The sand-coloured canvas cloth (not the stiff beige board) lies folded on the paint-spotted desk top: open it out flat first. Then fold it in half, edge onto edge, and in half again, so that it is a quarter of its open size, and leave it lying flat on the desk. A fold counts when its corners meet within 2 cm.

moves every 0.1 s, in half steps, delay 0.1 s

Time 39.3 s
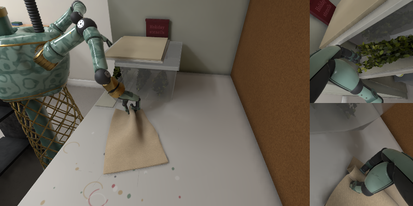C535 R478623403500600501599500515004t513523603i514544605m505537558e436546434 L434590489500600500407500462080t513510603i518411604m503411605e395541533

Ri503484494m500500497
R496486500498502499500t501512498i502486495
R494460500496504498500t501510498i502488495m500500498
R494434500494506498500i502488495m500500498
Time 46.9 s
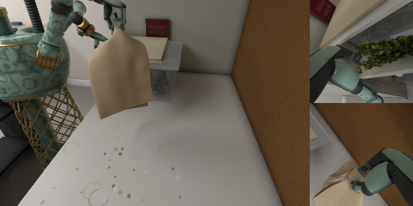C535 R473540397512598485599486490005t512523604i515544606m505538553e414527440 L434590489500600500407500462080t513510603i518411604m503411605e395541534

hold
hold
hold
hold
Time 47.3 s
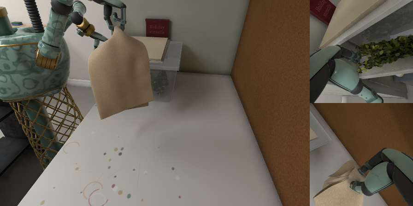C535 R473540397512598485599486490005t512523604i515544606m505538553e414527440 L434590489500600500407500462080t513510603i518411604m503411605e395541534

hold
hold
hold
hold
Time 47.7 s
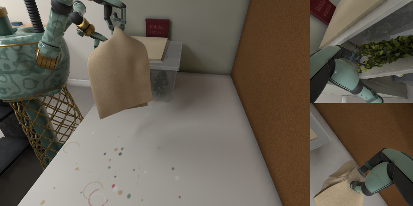C535 R473540397512598485599486490005t512523604i515544606m505538553e414527440 L434590489500600500407500462080t513510603i518411604m503411605e395541534

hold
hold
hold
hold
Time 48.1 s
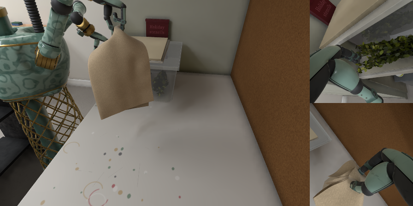C535 R473540397512598485599486490005t512523604i515544606m505538553e414527440 L434590489500600500407500462080t513510603i518411604m503411605e395541534

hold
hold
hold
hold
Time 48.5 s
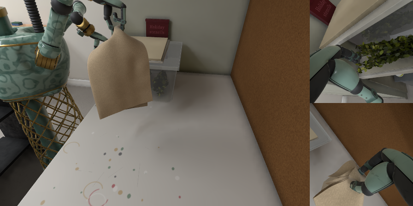C535 R473540397512598485599486490005t512523604i515544606m505538553e414527440 L434590489500600500407500462080t513510603i518411604m503411605e395541534

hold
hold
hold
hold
R493514521505506504500
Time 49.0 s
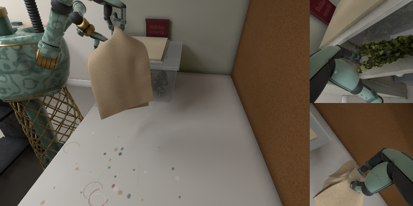C535 R473540397512598485599486490005t512523604i515544606m505538553e414527440 L434590489500600500407500462080t513510603i518411604m503411605e395541534

R489528541510514506500
R488534554513518510500
R486538555515518511500
R486546544515518511500
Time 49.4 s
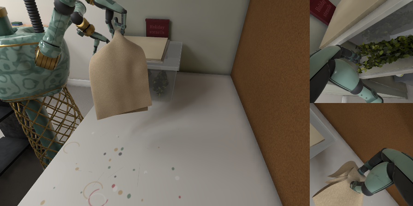C535 R472546406506600492598493479005t512523604i515544606m505538553e414529450 L434590489500600500407500462080t513510603i518411604m503411605e395541534

R487550527514516508500e511520535
R490548494507510505500
R495542461498504504500
R496530442495500502500
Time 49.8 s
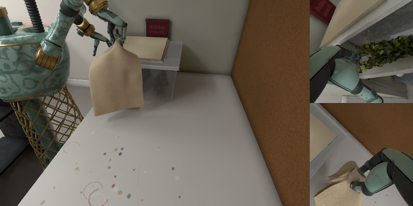C535 R470557409500600499595499470005t512523604i515544606m505538553e416531454 L434590489500600500407500462080t513510603i518411604m503411605e395541533

R495520435492500503500
R493514434490500502500
R494512437490500502500
R496516438488500502500e524508462
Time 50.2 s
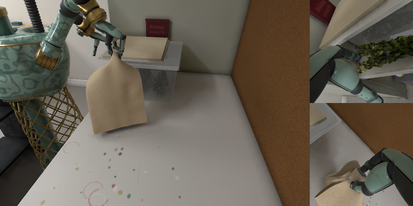C535 R469561396498600494595500470005t512523604i515544606m505538553e418530447 L434590488500600500407500462080t513510603i518411604m503411605e395541533

R496520438488500504500
R495522439488500504500
R494524441486500503500
R496520448488500504500
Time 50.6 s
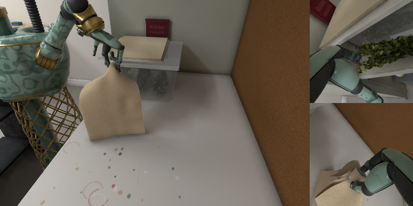C535 R469566380495599485595500470005t512523604i515544606m505538553e422532437 L434590489500600500407500462080t513510603i518411604m503411605e395541534

R496516462490500502500
R496508479
hold
hold
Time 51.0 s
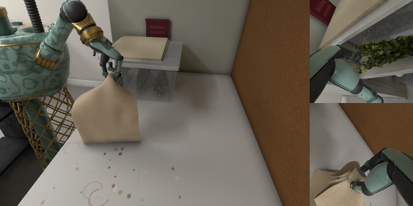C535 R469570373494598480595500470005t512523604i515544606m505538553e423532434 L434590489500600500407500462080t513510603i518411604m503411605e395541534

hold
hold
R497510477
R495520450500498500500
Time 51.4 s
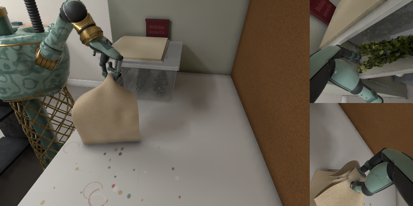C535 R469570372494598480595500470005t512523604i515544606m505538553e424533432 L434590489500600500407500462080t513510603i518411604m503411605e395541534

R495528439500496500500
R494536441500496500500e511524442
R494548452503498499500
R496554464
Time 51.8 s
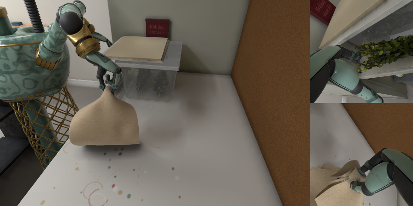C535 R468576361494598480596500472005t512523604i515544606m505538553e425535422 L434590488500600500407500462080t513510603i518411604m503411605e395541534

R496550472503500499500
R496540479503500499500
R494522489501500498500
R494506498
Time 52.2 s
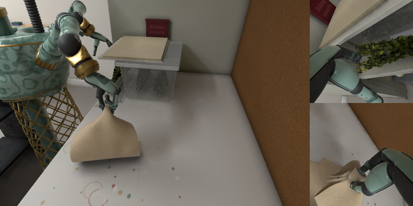C535 R468587353495598483596501472005t512523604i515544606m505538553e425539414 L434590489500600500407500462080t513510603i518411604m503411605e395541534

hold
hold
hold
R497500481494500498500
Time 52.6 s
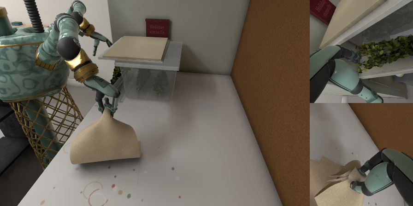C535 R468587353495598483596500472005t512523604i515544606m505538553e425539414 L434590489500600500407500462080t513510603i518411604m503411605e395541534

R497502460489498495500
R498502452485498494500
R498500452486498492500
R498500454486498492500
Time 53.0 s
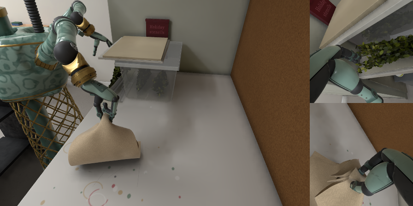C535 R468588346498597477596496473005t512523604i515544606m505538553e424541409 L434590489500600500407500462080t513510603i518411604m503411605e395541534

R498500454483498493500
R498500458485498494500
R498500464489498495500
R496500479493500497500
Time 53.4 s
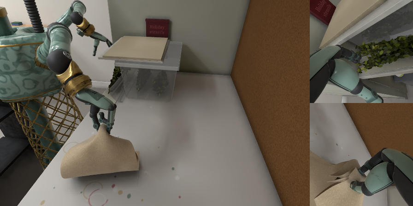C535 R469588335503594467596488476005t512523604i515544606m505538553e422545402 L434590489500600500407500462080t513510603i518411604m503411605e395541534

hold
hold
hold
hold
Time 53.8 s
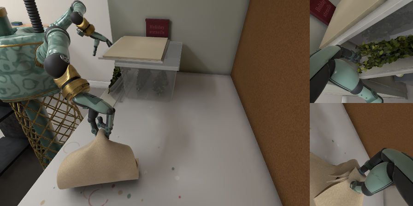C535 R469588332504593464596486476005t512523604i515544606m505538553e421546401 L434590489500600500407500462080t513510603i518411604m503411605e395541534

hold
R496476516499500502500e511498509
R496452531500500504500
R496436542501500507500
